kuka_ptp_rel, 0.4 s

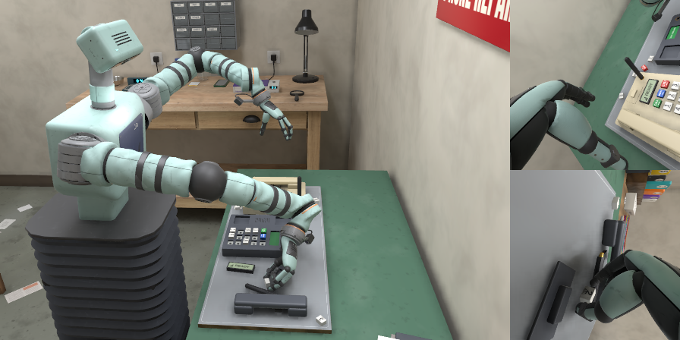R joints 89 25 -112 48 144 -139 149, 504 -260 23, -68 -20 -71, 28 -96 0, 18, tips 12 18 104, 12 60 106, 5 37 62. L joints 93 89 -81 118 101 -58 46, 492 253 216, 0 0 -100, -91 42 0, 81, tips 13 10 103, 18 -89 104, 3 -90 105. Torso joints 258. Base. Camera 578 -1141 756, -10 90 -43, 99 10 -3

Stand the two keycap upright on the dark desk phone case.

R: PTP_REL {A1 -0.08, A2 -0.10, A3 0.04, A4 -0.23, A5 -0.09, A6 0.01, A7 -0.12}
R: GRIP(0.0)
R: SET_thumb({thumb_x 0.8, thumb_y 5.3, thumb_z 0.1})
R: SET_index({index_x 1.0, index_y -8.8, index_z 0.2})
